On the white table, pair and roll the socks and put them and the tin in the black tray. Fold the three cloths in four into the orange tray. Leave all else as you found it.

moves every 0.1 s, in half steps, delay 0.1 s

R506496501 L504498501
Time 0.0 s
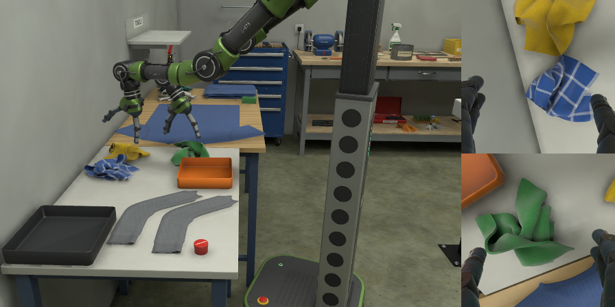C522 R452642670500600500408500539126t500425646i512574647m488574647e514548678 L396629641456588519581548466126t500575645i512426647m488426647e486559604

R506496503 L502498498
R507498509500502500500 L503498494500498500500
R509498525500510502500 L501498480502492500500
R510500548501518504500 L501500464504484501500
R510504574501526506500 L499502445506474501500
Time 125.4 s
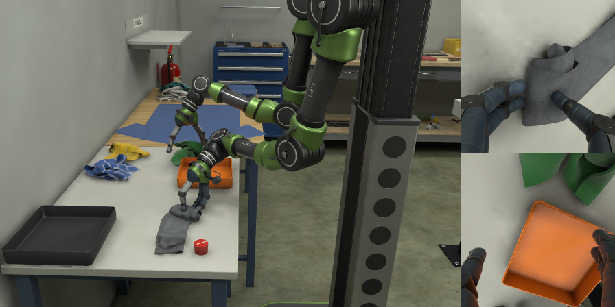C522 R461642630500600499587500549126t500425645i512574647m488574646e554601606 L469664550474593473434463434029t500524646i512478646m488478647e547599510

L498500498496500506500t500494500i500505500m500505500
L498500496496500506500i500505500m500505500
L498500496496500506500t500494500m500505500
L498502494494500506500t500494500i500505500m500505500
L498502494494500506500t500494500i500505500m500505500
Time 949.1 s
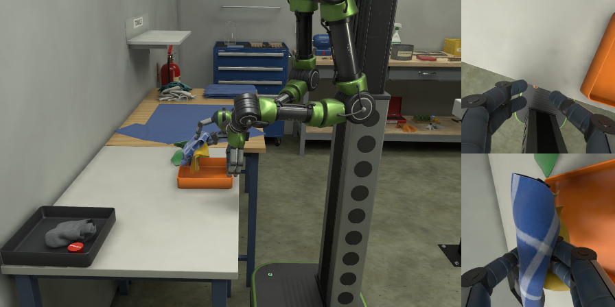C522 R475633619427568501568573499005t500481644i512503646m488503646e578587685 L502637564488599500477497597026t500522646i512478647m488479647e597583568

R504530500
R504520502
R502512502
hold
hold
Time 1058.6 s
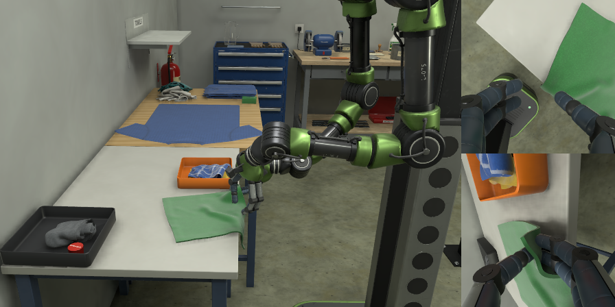C522 R506661577424565501565576499000t500493646i512505647m488506647e616586616 L509641513483599503441488580040t500529645i512472647m488472646e615587492

hold
hold
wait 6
L498500500
L492502502500500498500
L476506506500502496500
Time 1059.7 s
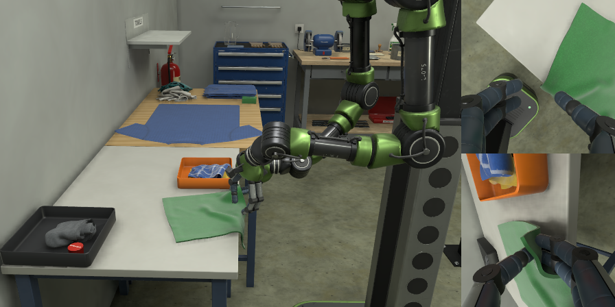C522 R506661577424565501565576499000t500493646i512505647m488506648e616586616 L509641513483599503441488580040t500529645i512472647m488472646e614587492

L460510509500502492500
L444516513498502490500
L432518515498504486500
L426520517498504486500
L422522517498504486500
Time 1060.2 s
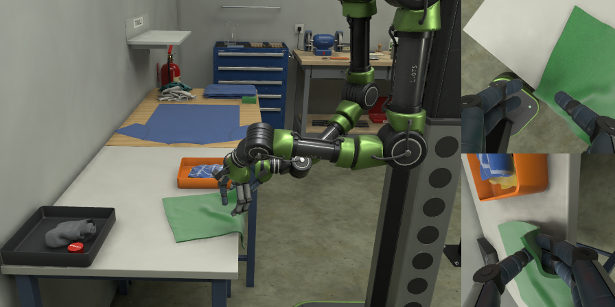C522 R506661577424565501565576499000t500493646i512505647m488506648e616586616 L500644515489599502442492581040t500529645i512472647m488472646e603589492

L424522517498504486500
L426524517498504488500
L432528515498506492500
L436534513498506496500
L440540513500506498500
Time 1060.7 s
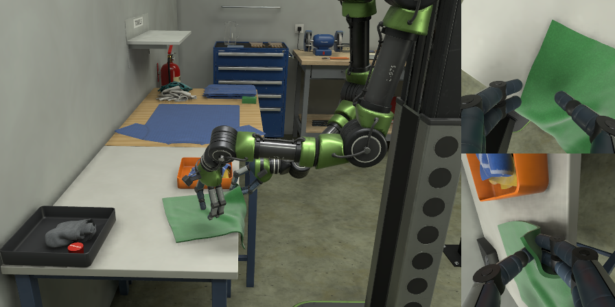C522 R506661577424565501565576499000t500493646i512505647m488506648e616586616 L484649518499600501444499583040t500529645i512472647m488472646e580587494

L444542511500506500500
L452542509500506500500
L462538507
L476534504
L488532502
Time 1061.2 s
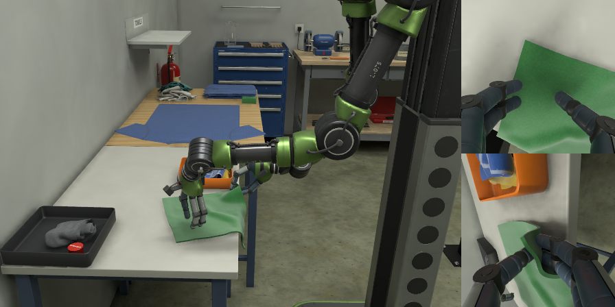C522 R506661577424565501565576499000t500493646i512505647m488506648e616586616 L472658521501600500448500585040t500529645i512472647m488472646e565583496

L496528502
L498522500
L500514500
hold
L502502500
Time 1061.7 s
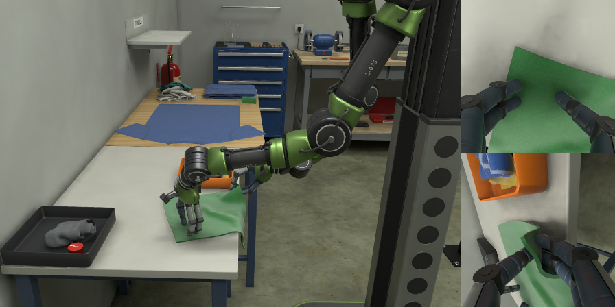C522 R506661577424565501565576499000t500493646i512505647m488506648e616586616 L470665521500600500448500585040t500529645i512472647m488472646e561582497

hold
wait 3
L502500500
L502502500
L502502500
L502502500
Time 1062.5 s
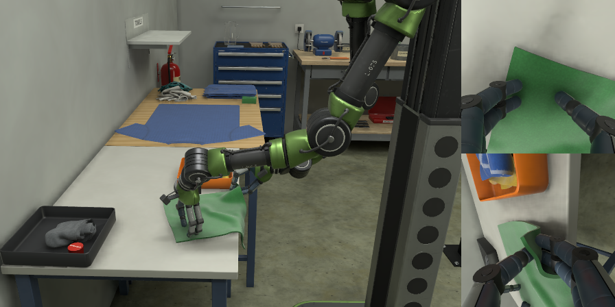C522 R506661577424565501565576499000t500493646i512505647m488506648e616586616 L470665521500600500448500585040t500529645i512472647m488472646e561582497

L502504500
L502502500
hold
hold
hold
Li500499500
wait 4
L502502500500502500500
L500502500
L498500500500506500500
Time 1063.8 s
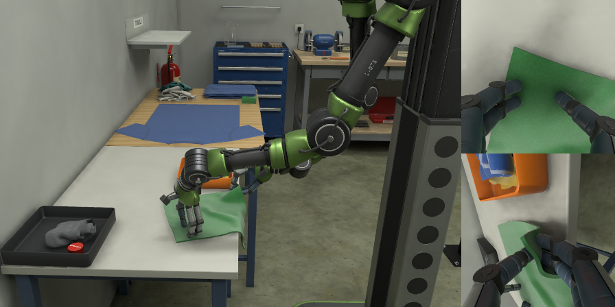C522 R506661577424565501565576499000t500493646i512505647m488506648e616586616 L470665521500600500448500585040t500529645i512472646m488472646e561582497

L492500504500508500500
L488502508500510502500
L482502514500510502500
L478502516500512500500m500500501
L476500518502514500500
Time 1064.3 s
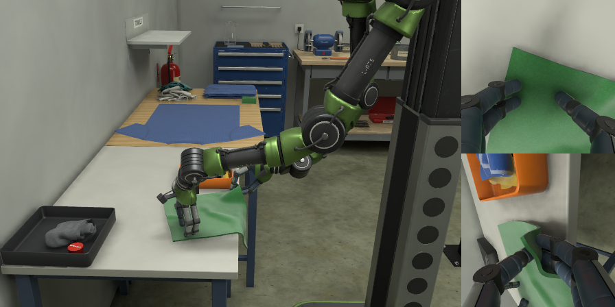C522 R506661577424565501565576499000t500493646i512505647m488506648e616586616 L467665523500600500454500589040t500529645i512471646m488472647e556579498

L474500520502514500500i500501500
L474502522502514500500m500501500
L476502522500514500500
L480500518500512500500
L484500516500510502500
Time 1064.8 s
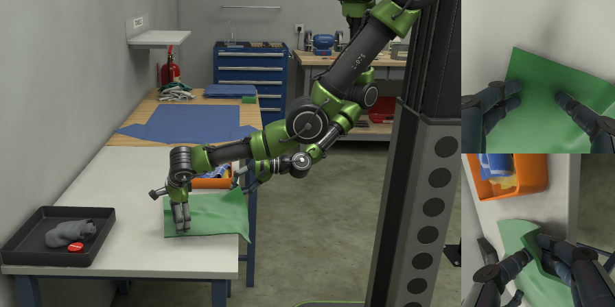C522 R506661577424565501565576499000t500493646i512505647m488506648e616586616 L462665527500600500462500593040t500529645i512472646m488472647e548575499

L488500512500508502500
L494500508
L498502504502504500500
hold
hold
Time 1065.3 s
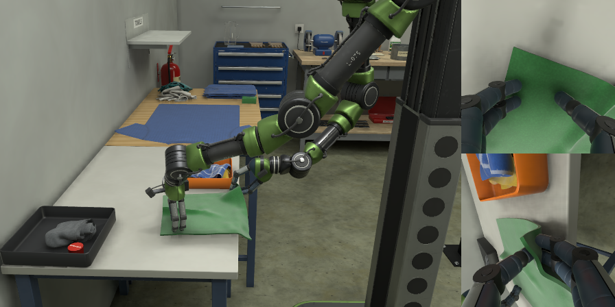C522 R506661577424565501565576499000t500493646i512505647m488506648e616586616 L460665529500600500467500594040t500529645i512472646m488472647e543572501

Li500501501
hold
Lm500501499
hold
Li500501500
L502502496
L500500490
L498500486500498500500m500500501
L496500482m500499501
